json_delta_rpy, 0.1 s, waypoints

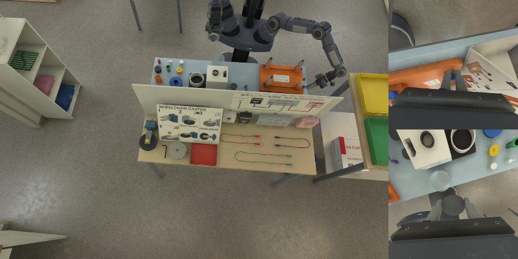R 390 -210 282, 0 0 -100, 0 -100 0, 52. L 439 550 56, 37 -65 -66, 92 17 34, 10. Base. Camera 1554 13 1570, -34 -11 -93, -29 96 -1

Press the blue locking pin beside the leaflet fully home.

{"right": {"position": {"x": 0.0, "y": -0.7, "z": -0.1}, "rotation": {"roll": 0.1, "pitch": 0.0, "yaw": 0.0}, "grip": 0.38}, "left": {"position": {"x": -0.5, "y": -0.7, "z": 0.4}, "rotation": {"roll": 0.1, "pitch": -0.1, "yaw": 0.0}, "grip": 0.06}, "base": {"forward": 0.1, "left": 0.7, "turn_left": 0.0}}
